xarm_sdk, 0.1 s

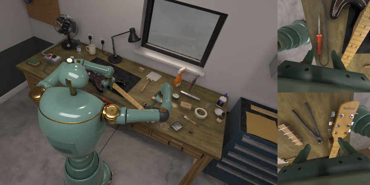R 450 -485 129, 8 31 -95, -96 30 2, 90. L 461 -69 132, 0 0 -100, 85 -53 0, 50. Base. Camera -612 -455 1225, 72 8 -69, 22 -97 12
right.set_servo_cartesian([450.3, -484.7, 128.9, 179.0, 18.7, -107.5])
right.set_gripper_position(695)
left.set_servo_cartesian([461.0, -69.1, 131.8, -180.0, -0.1, 58.1])
left.set_gripper_position(386)
base.move(0.0, 0.0, 0.0)

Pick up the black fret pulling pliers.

right.set_servo_cartesian([450.1, -484.6, 129.2, 179.1, 18.7, -107.5])
left.set_servo_cartesian([460.9, -69.1, 131.9, -180.0, -0.1, 58.1])
base.move(-12.3, -29.0, 3.3)
